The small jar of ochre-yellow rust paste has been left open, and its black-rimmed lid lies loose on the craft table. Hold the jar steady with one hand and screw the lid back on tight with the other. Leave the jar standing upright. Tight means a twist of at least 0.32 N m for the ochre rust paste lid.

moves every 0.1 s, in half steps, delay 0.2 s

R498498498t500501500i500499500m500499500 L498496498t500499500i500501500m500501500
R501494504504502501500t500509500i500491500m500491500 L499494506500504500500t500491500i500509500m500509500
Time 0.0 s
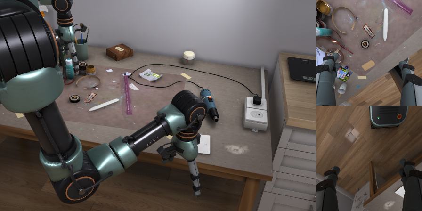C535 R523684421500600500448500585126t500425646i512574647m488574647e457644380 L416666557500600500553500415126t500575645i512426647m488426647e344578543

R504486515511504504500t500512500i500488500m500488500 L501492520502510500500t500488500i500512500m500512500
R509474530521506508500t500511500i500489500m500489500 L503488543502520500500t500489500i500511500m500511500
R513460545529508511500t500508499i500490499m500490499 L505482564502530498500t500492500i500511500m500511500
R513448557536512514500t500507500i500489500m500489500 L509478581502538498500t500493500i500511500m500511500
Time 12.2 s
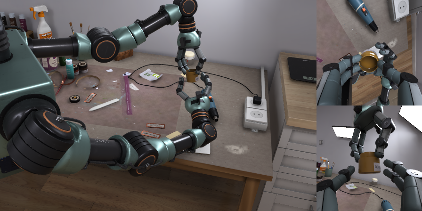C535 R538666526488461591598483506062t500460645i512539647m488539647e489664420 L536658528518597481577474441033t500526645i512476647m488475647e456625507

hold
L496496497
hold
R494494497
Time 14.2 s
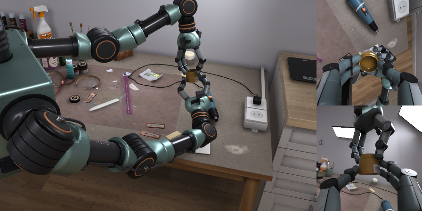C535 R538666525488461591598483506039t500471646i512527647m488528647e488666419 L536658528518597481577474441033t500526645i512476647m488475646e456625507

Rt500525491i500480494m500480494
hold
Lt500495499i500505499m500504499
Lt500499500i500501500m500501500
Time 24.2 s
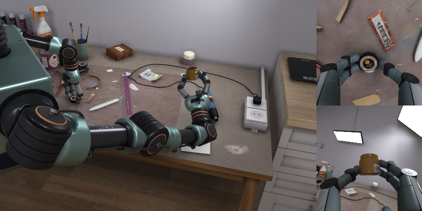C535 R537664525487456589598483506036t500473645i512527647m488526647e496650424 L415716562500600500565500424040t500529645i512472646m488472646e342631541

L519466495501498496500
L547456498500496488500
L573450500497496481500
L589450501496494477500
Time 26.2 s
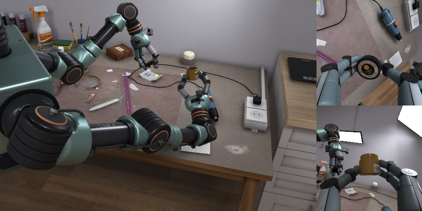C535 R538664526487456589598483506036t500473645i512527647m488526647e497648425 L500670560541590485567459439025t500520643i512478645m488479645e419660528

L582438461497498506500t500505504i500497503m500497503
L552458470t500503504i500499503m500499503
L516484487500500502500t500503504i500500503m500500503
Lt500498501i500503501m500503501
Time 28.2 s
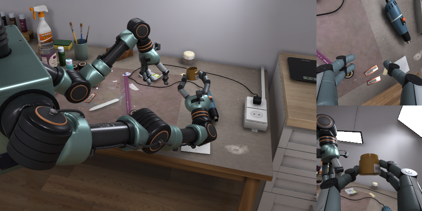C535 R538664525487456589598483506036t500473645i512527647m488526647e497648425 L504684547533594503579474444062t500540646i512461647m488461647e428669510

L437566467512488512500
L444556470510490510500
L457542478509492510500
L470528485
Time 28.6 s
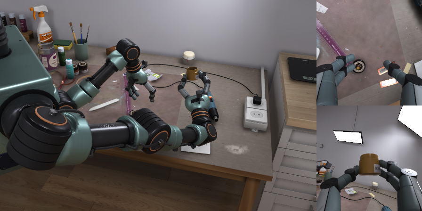C535 R538664525487456589598483506036t500473645i512527647m488526647e497648425 L491698541525596514585486449062t500540646i512461647m488461647e418682496

L484514489504498503500
L491508494502498502500
L494502497
hold
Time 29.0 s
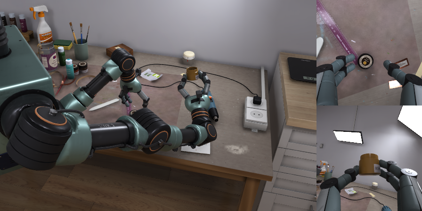C535 R538664525487456589598483506036t500473645i512527647m488526647e497648425 L484705537520596519587492452062t500540646i512461647m488461647e413686488

hold
L500508498497500508500t500498500i500502500m500501500
L500522498491500515500t500496499i500503499m500503499
L500532498486500522500t500499500i500501500m500501500
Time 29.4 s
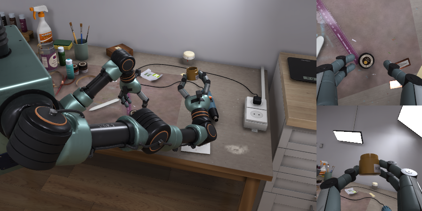C535 R538664525487456589598483506036t500473645i512527647m488526647e497648425 L484706537519596519588493452062t500540646i512461647m488461647e413686488

L500536500483498526500
L500530500486498522500t500501500
L498518500491500517500
L496506497494500509500
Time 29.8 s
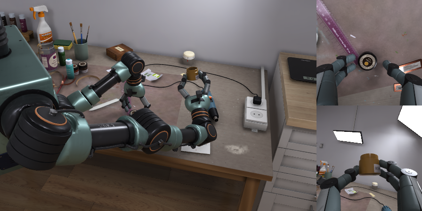C535 R538664525487456589598483506036t500473645i512527647m488526647e497648425 L484713537502600509588502453059t500539646i512462647m488462647e418683492

L498500498497500504500
L498500500500500502500
L498500500500500502500
hold
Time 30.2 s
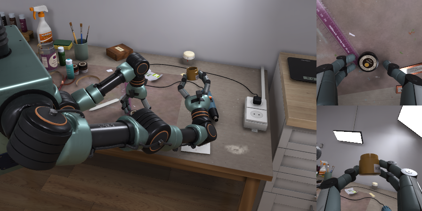C535 R538664525487456589598483506036t500473645i512527647m488526647e497648425 L483715537496600505588506453060t500539645i512462647m488462647e421681494

hold
L498500498t500496500i500504500m500504500
Lt500495500i500505500m500505500
Lt500495500i500505500m500505500
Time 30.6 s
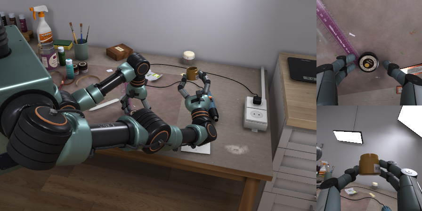C535 R538664525487456589598483506036t500473645i512527647m488526647e497648425 L483715537495600505588507453059t500539645i512462647m488462647e421681494

Lt500495500i500505500m500505500
Lt500495500i500505500m500505500
Lt500495500i500505500m500505500
Lt500495500i500506500m500505500
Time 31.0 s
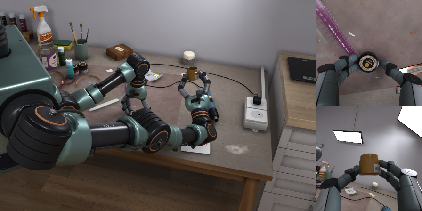C535 R538664525487456589598483506036t500473645i512527647m488526647e497648425 L483715537496600505588506453048t500533645i512468647m488468647e421681494

Lt500495500i500506500m500505500
Lt500499500i500501500m500501500
Lt500493498i500505498m500505498
L500490498505500495500t500487496i500510497m500510497
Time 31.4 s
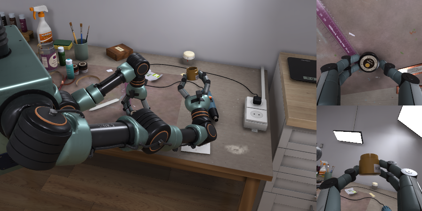C535 R538664525487456589598483506036t500473645i512527647m488526647e497648425 L483715537496600505588506453041t500530646i512471647m488471647e421681494

L502478500509500485500t500483494i500513496m500513496
L498452510514500478500t500484495m500512497
L492428521519500473500t500484495i500513497m500512497
L486412532523502473500
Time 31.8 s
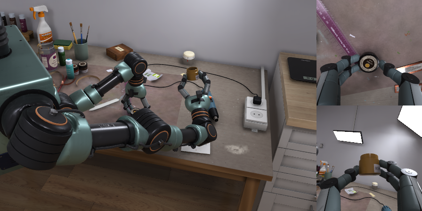C535 R538664525487456589598483506036t500473645i512527647m488526647e497648425 L484713537502600509588502453038t500528645i512472646m488473646e419682493

L485406538522504477500
L495404542520504477500
L507400542519504475500
L528406535512506476500
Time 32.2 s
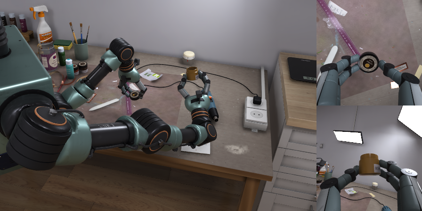C535 R537663525487456589598483506036t500473645i512527647m488526647e497648425 L482694545521595524587493451038t500528645i512472646m488473646e414684495

L548410528506508479500
L568422520496508485500
L582432510490508490500
L590440497485510493500
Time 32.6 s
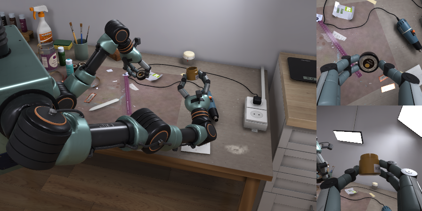C535 R537664525487456589598483506036t500473645i512527647m488526647e497648425 L490675552537588529583483447038t500528645i512472646m488473646e416679505

L593444490482510497500
L592446481480510501500
L590448473479512505500
L583450466478512510500
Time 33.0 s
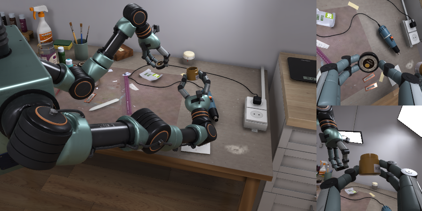C535 R538664525487456589598483506036t500473645i512527647m488526647e497648425 L507664553541589518579475444038t500528645i512472646m488473646e432665511

L576450458477510514500
L563452452479510517500
L548460447481508517500
L536468443481508517500
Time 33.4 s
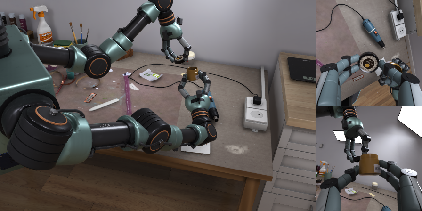C535 R538664525487456589598483506036t500473645i512527647m488526647e497648425 L527653544533594497576471442038t500528645i512472646m488473646e448643512

L526480446485508516500
L518494452487506514500
L510508463492502509500
L504514478497500504500
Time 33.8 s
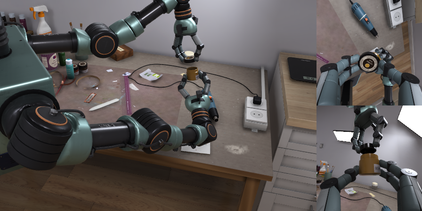C535 R538664525487456589598483506036t500473645i512527647m488526647e497647425 L534647534522596485576473441038t500528645i512472646m488473646e455622510

L498514489
L497506495
hold
hold
